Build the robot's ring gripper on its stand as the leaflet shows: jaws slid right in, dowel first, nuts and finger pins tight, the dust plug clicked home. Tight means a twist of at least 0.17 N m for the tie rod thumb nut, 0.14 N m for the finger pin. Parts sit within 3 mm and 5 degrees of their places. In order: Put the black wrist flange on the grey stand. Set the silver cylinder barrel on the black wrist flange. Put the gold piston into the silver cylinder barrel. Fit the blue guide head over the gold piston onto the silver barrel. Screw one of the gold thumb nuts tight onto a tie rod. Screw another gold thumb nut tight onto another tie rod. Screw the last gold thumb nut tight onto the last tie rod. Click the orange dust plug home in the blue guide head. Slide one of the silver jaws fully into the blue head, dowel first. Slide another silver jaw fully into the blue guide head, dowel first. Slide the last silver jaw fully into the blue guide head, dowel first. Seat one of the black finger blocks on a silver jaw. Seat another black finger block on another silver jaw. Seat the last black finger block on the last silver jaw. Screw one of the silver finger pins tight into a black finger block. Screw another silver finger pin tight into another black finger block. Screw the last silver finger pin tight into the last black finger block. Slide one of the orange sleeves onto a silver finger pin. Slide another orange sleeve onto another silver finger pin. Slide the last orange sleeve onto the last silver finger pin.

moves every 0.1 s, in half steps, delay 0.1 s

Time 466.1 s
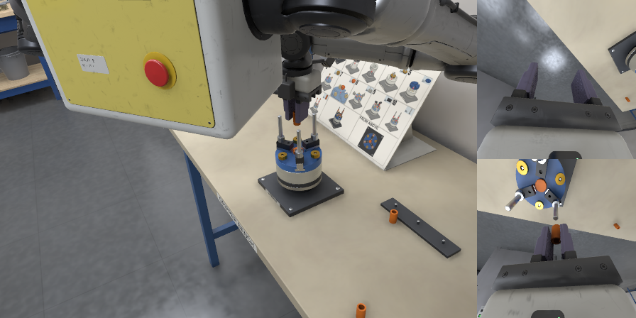C535 R526613442499600500579501439016e600571409 L453622492500600500588500453059e372564490

R543498566502464499500
R542498560500466500500
R534500550500470500500
R526502538501476502500
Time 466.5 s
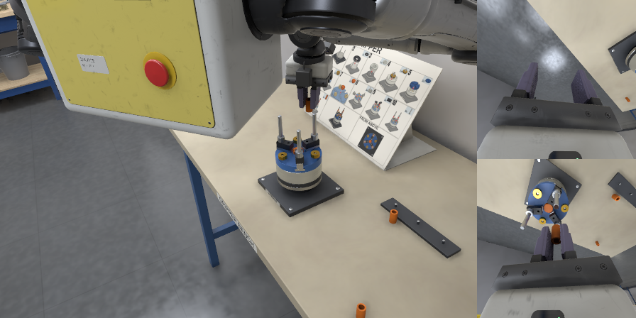C535 R534613455499600500592501460016e603565410 L453622492500600500588500453059e372564490

R516512523501484502500e499504498
R511518512
R503516505
hold
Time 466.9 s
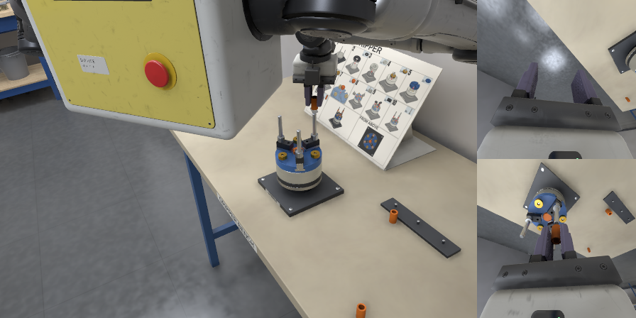C535 R538615460498600500595501469016e603564410 L453622492500600500588500453059e372564490

hold
hold
R499500498
R499504498499502498500
R499508498
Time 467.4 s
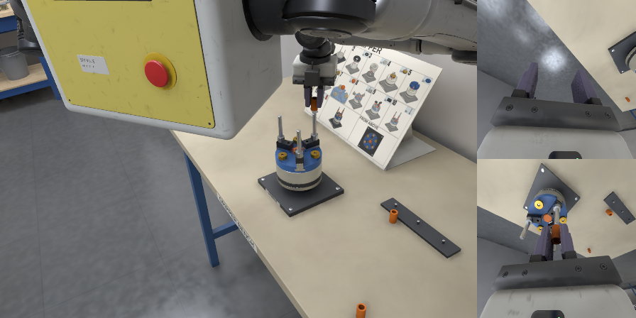C535 R537615460499600500595501469016e603565410 L453622492500600500588500453059e372564490

R499510498
R499510498
R499510498
R500512500
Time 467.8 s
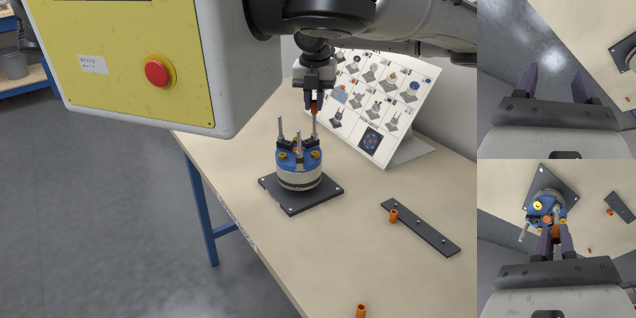C535 R537618460499600500595501468016e602566410 L453622492500600500588500453059e372564490

R500512500
R499512498
R499508498
hold
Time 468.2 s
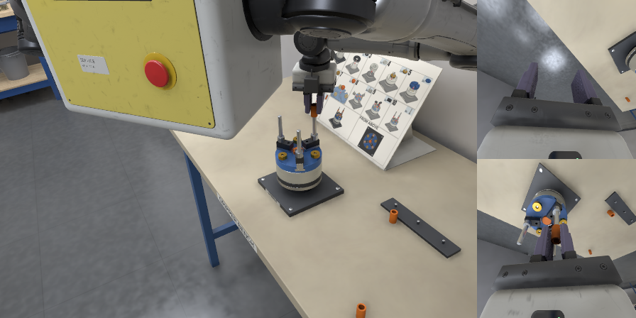C535 R537620459499600500595501468016e602567410 L453622492500600500588500453059e372564490

hold
R500516500
R499532498
R497544499
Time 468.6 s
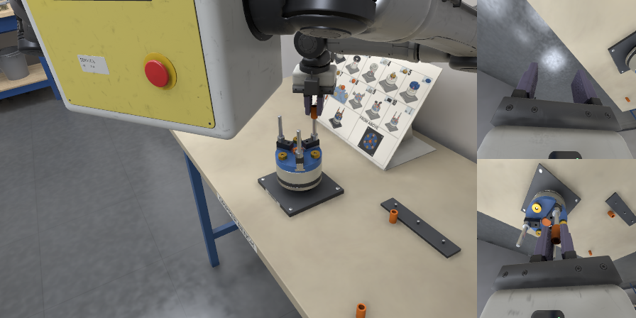C535 R537622460499600500595501468016e602567409 L453622492500600500588500453059e372564490

R497544499
R499538498
R499528498
R499522498
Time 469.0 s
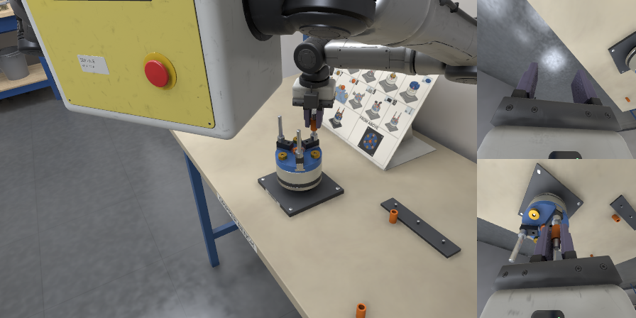C535 R537630459499600500595501468016e600572408 L453622492500600500588500453059e372564490

R496518497
R496512497
R496506497500500500500
hold
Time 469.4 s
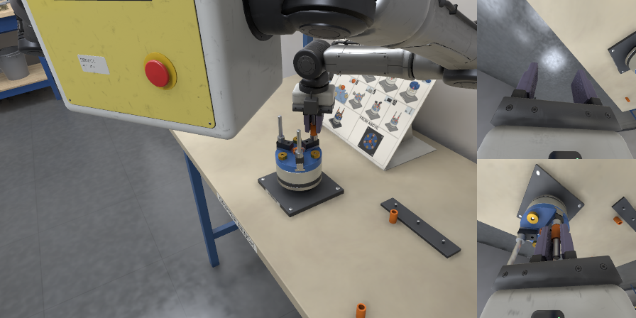C535 R537633459500600500595500468016e599573408 L453622492500600500588500453059e372564490

hold
R499500498500500500500
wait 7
R500500500500500500511
hold
hold
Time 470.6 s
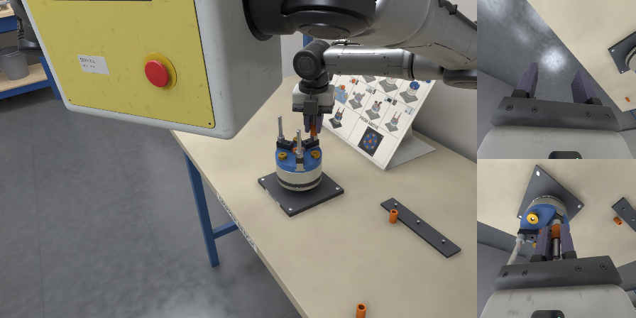C535 R537633459500600501595500468016e599573408 L453622492500600500588500453059e372564490

hold
R500500500
hold
hold
R500482500498500501500
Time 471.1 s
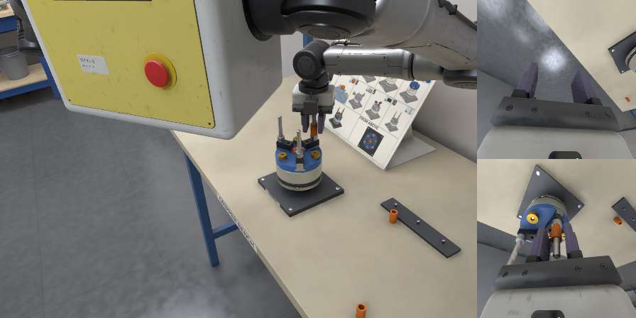C535 R537633459500600501595500468027e599573408 L453622492500600500588500453059e372564490

R499460498
R503430496
R509418491500500500507
R529442469500496500500
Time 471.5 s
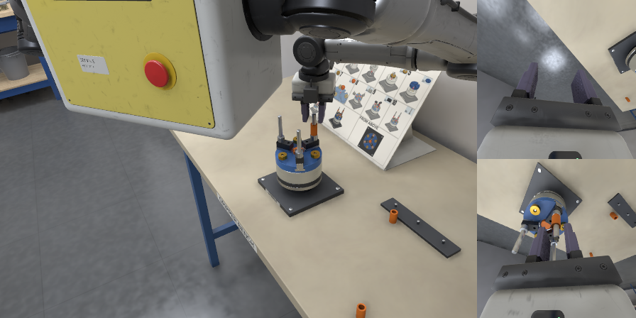C535 R537623459500600500595500468027e601570408 L453622492500600500588500453059e372564490

R551484447500490500500
R562528432500488500500
R562554432499488498500e534492417
R558566434497490499500
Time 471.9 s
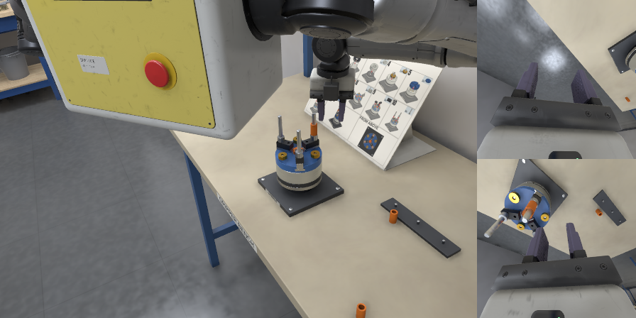C535 R547622448500600501597500474034e608565398 L453622492500600500588500453059e372564490

R559566436500490500500
R561568435500490500500
R559568436500488500500
R560566438500488500500
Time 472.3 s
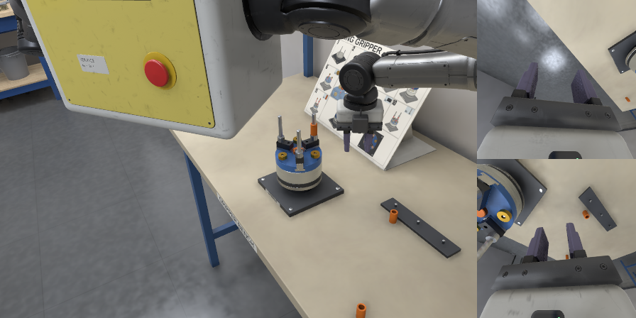C535 R560636435500600500598500482034e613565380 L453622492500600500588500453059e372564490

R559566436500490500500
R559564436500490500500
R555564440499490498500e505490453
R542562454499492498500e500500473
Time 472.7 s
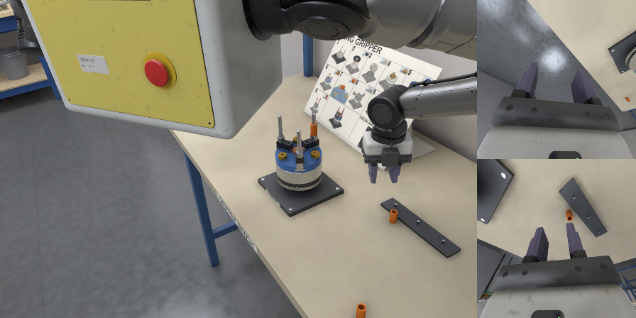C535 R572650421500600500599500490034e615563366 L453622492500600500588500453059e372564490

R527560470e496510488
R513550486500498500500e493516499
R504536495e494514505
R501520502
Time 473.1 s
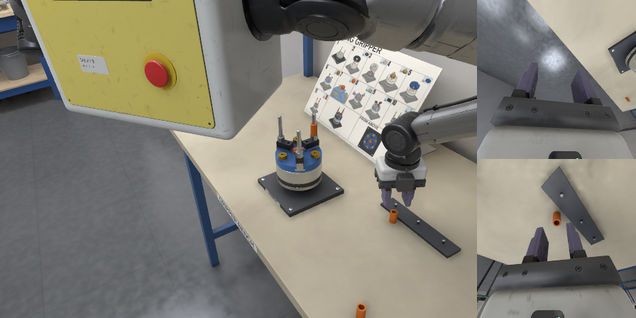C535 R577661416500600500600500493034e614565363 L453622492500600500588500453059e372564490

R500508500
hold
hold
R500512500
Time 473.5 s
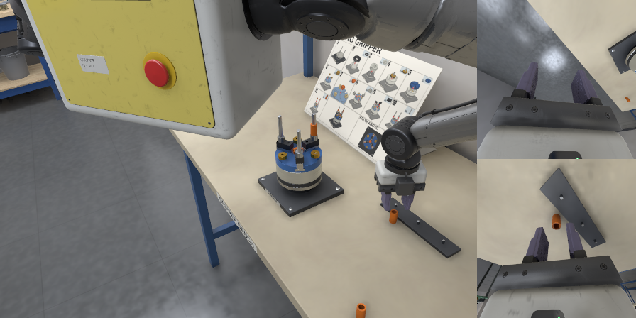C535 R577663416500600500600499493034e614566364 L453622492500600500588500453059e372564490

R500524500
R499534498503500501500
R500536500
R500532500
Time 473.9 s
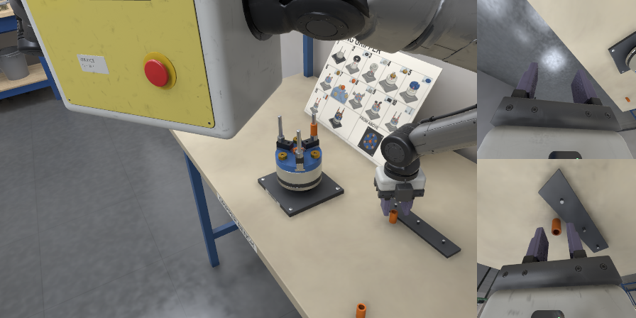C535 R577668416500600501600500493034e613568364 L453622492500600500588500453059e372564490

R498522501
R500512500
hold
hold
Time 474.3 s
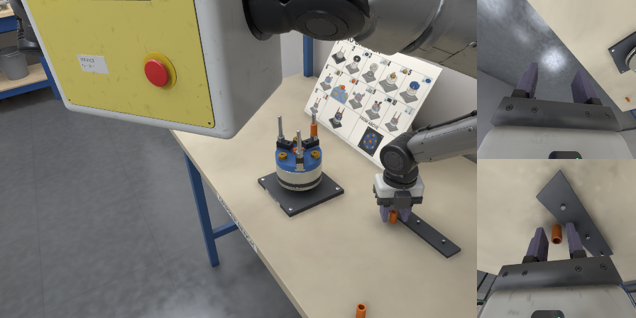C535 R577672416500600501600500493034e611571365 L453622492500600500588500453059e372564490

R500500500500500500466
hold
hold
hold
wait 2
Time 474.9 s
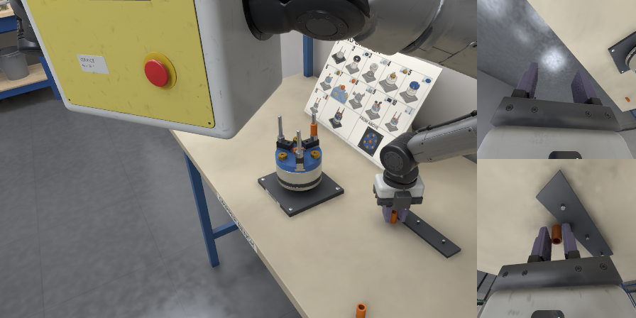C535 R577672416500600501600500493018e611571365 L453622492500600500588500453059e372564490

hold
hold
R500482500
R496462502
R482446509500496500500
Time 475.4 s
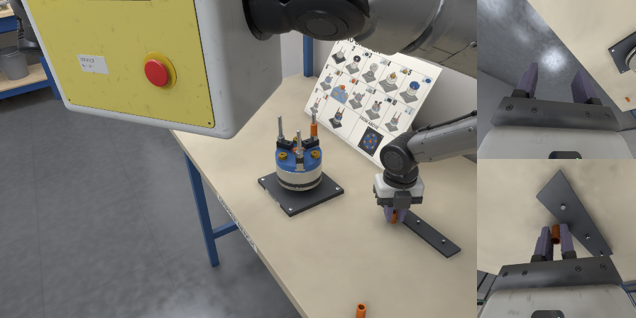C535 R577671416500600501600500493016e612570365 L453622492500600500588500453059e372564490

R465438520500494500500
R446430530500492500500e507488523
R436428533498492501500e504492534
R432426535500490500500e500498540
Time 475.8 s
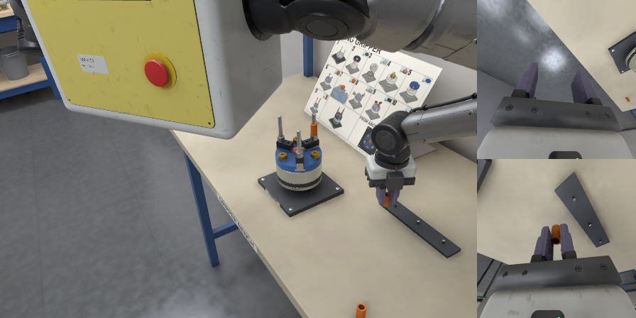C535 R571658419500600501600500496016e614567366 L453622492500600500588500453059e372564490

R431424536500490500500
R431426536500490500500
R432426535500490500500
R432426535500490500500
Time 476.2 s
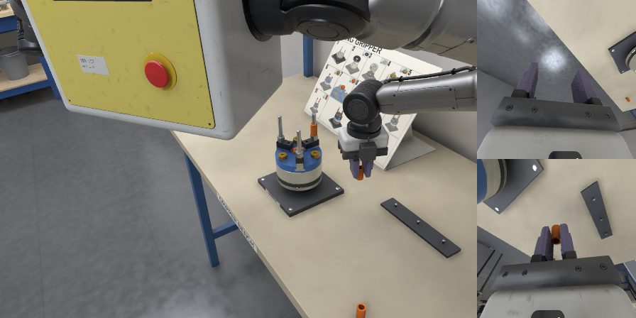C535 R556643426500600501600500503016e613567375 L453622492500600500588500453059e372564490

R431424536500490500500
R431426536500490500500e483498581
R431426536501490502500
R434428534498490501500
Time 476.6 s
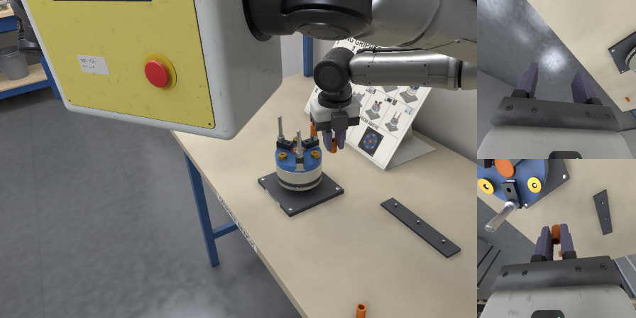C535 R542627434500600501599499511016e610568390 L453622492500600500588500453059e372564490

R436432533498490501500
R443450529500490500500
R454474524
R472502512500496500500
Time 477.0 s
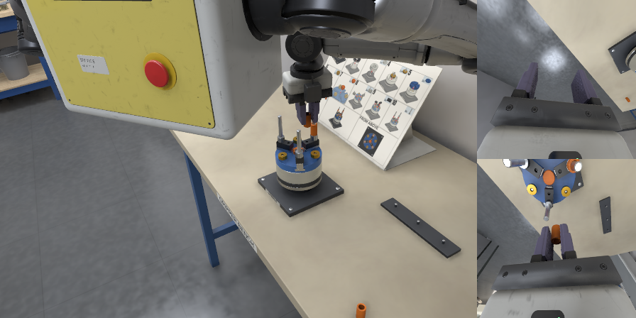C535 R529613440500600501598500518016e604567406 L453622492500600500588500453059e372564490

R489520505
R500520500
R502508499
hold
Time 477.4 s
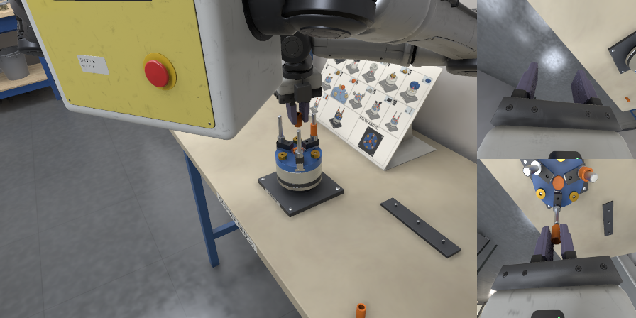C535 R525615442500600501598500520016e601569410 L453622492500600500588500453059e372564490

hold
R500502500
R500506500
R500510500
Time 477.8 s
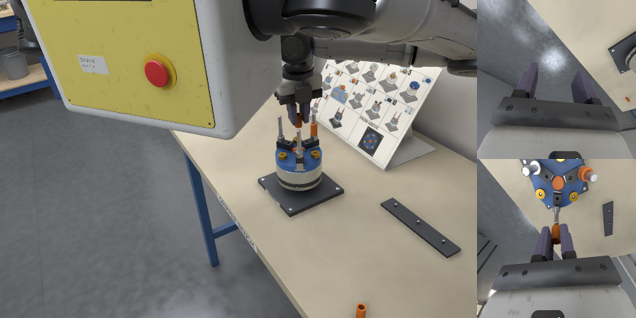C535 R526616442500600501598500520016e601569410 L453622492500600500588500453059e372564490

R500512500
R500512500
R500510500
R500510500
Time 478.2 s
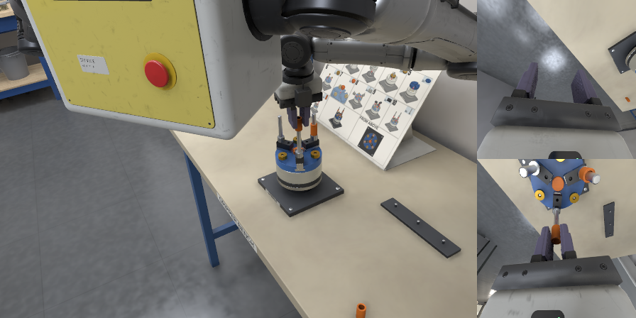C535 R526618442500600501598500520016e601570409 L453622492500600500588500453059e372564490

R500510500
R500508500
R500504500
hold
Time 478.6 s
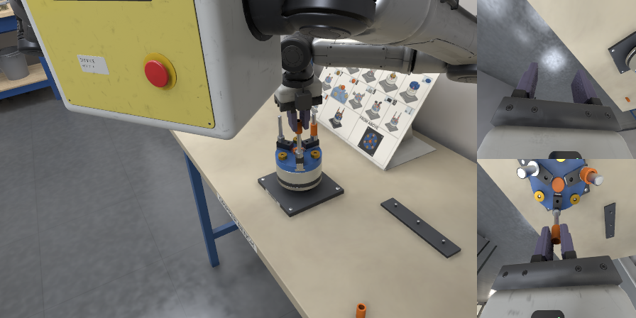C535 R526620442500600501598500520016e600571408 L453622492500600500588500453059e372564490

hold
R500516500
R500534500
R500544500
R500544500e496512493
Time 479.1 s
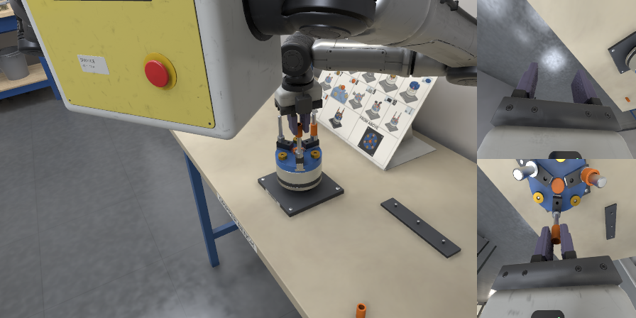C535 R526623442500600501598500520016e600573408 L453622492500600500588500453059e372564490

R500536500
R500528500
R500520500
R500518500
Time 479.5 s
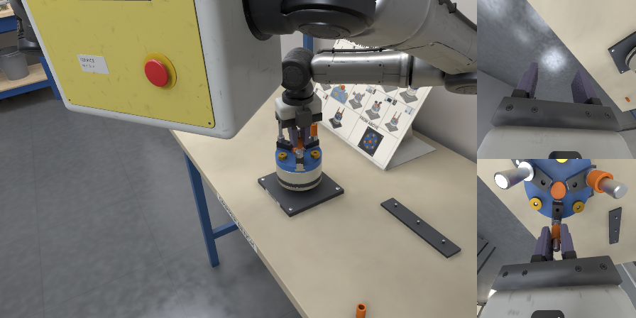C535 R526631442500600501598500520016e599575407 L453622492500600500588500453059e372564490

hold
R501504502
hold
hold
R500500500500500500511
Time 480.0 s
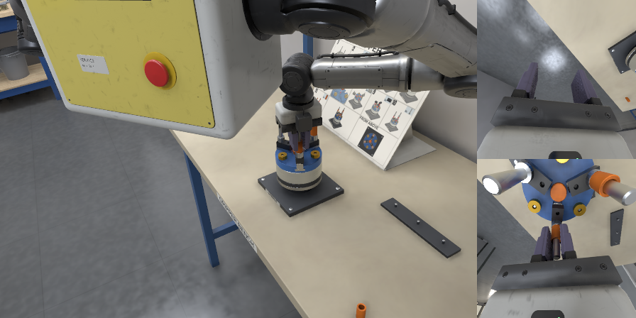C535 R526633442500600501598500520016e598576406 L453622492500600500588500453059e372564490

hold
hold
hold
hold
hold
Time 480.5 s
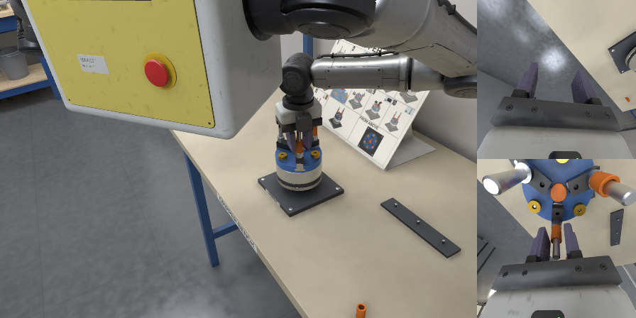C535 R526633442500600501598500520027e598576406 L453622492500600500588500453059e372564490

R500480500
R500458500
R501430502
R501412502
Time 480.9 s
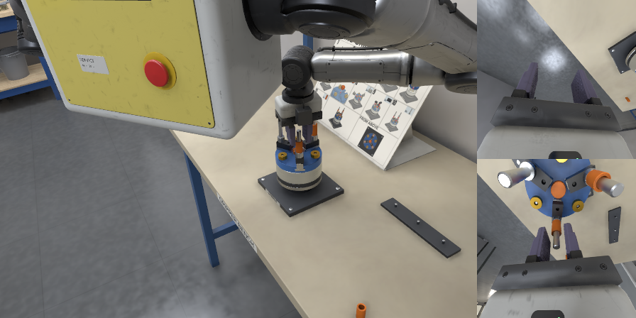C535 R526627442500600501598500520027e599574407 L453622492500600500588500453059e372564490

R503406501
R506416499500500500507e515456517
R518444495500506500500e520464499
R530478493500514500500e524480477
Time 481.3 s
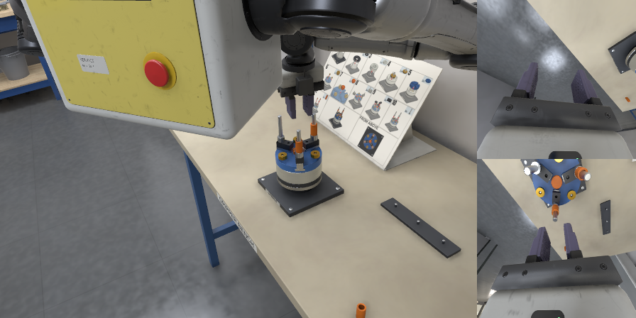C535 R527609442500600502598500519027e602567410 L453622492500600500588500453059e372564490

R545526491498522501500
R551564485498526501500
R551584472500526500500
R545586457500524500500
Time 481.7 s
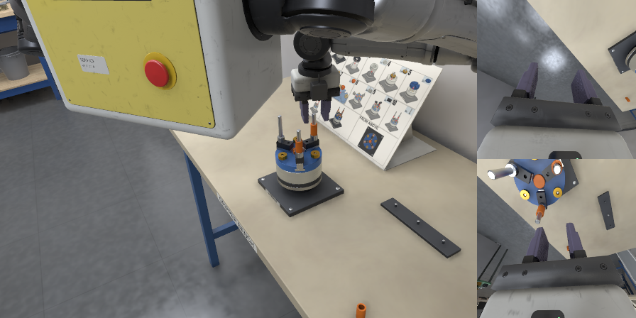C535 R536616440500600501600500503034e607566401 L453622492500600500588500453059e372564490

R534576435500520500500
R524564416500518500500
R511550402500514500500
R504540397499512498500e512504422
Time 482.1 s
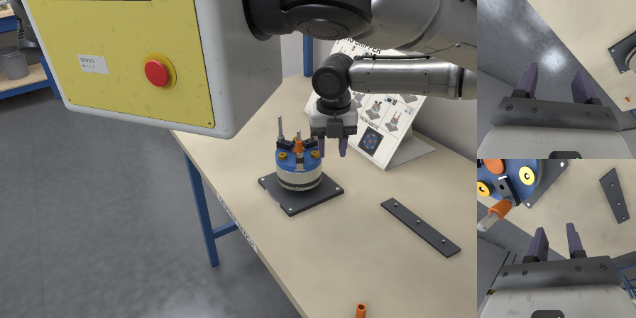C535 R542631425500600501599501489034e610571384 L453622492500600500588500453059e372564490

R501536396500510500500
R502534394500508500500
R501536392500508500500
R500534394500510500500
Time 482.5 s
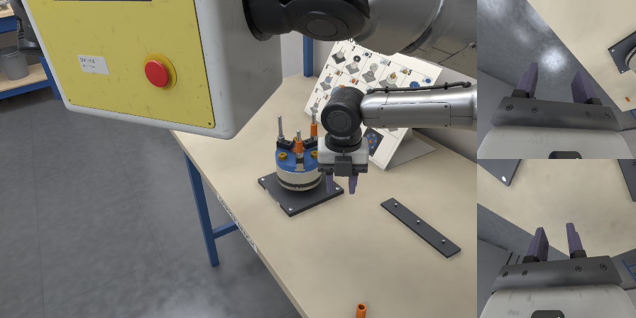C535 R543639403500600501598500482034e611571366 L453622492500600500588500453059e372564490

R501536396500510500500
R502534394500510500500
R502536394500510500500e497480437
R500534394498510501500
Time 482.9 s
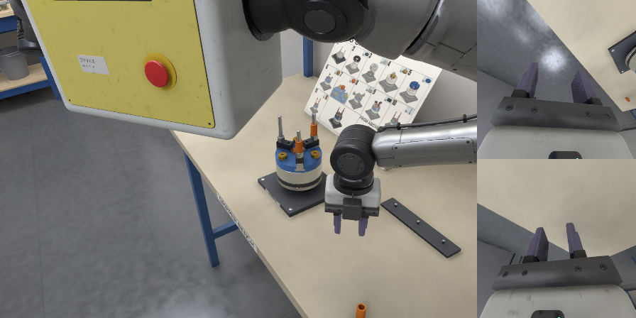C535 R543646381500600501597500475034e611569349 L453622492500600500588500453059e372564490

R501534396498510501500
R501536401500508500500
R500542421500506500500
R499548446500504500500
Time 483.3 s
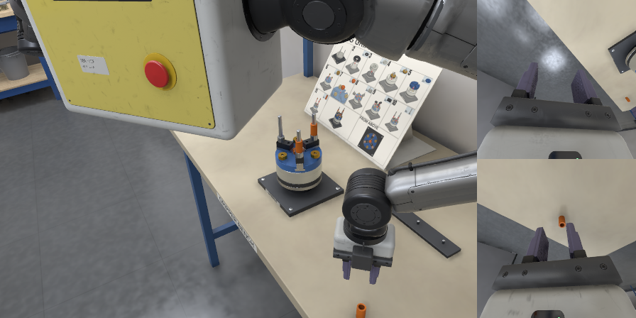C535 R543654360500600501595500469034e609565338 L453622492500600500588500453059e372564490

R501544475
R500534491
R502520499
hold
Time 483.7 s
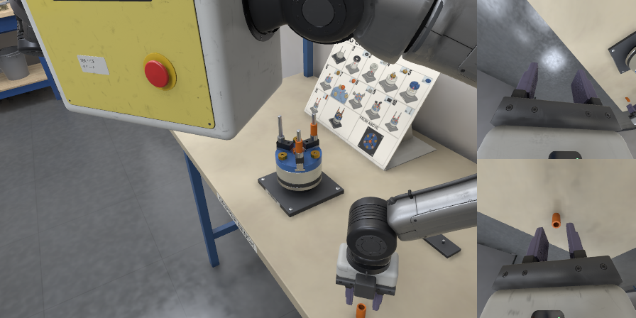C535 R543662355500600501595500468034e607568336 L453622492500600500588500453059e372564490

hold
hold
R498512501499502498500
R498524501
R498534501e493522517
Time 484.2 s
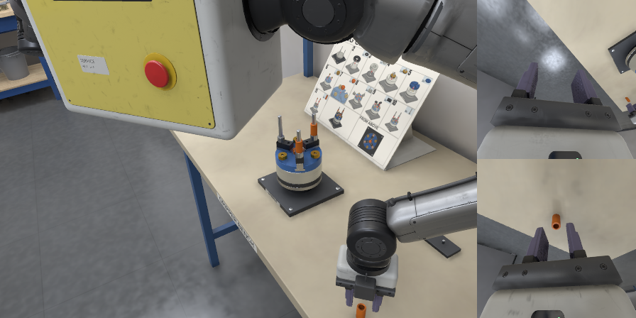C535 R543663355500600500595500467034e607570337 L453622492500600500588500453059e372564490

R500536500498500501500
R501532502
R500524500
R499512498
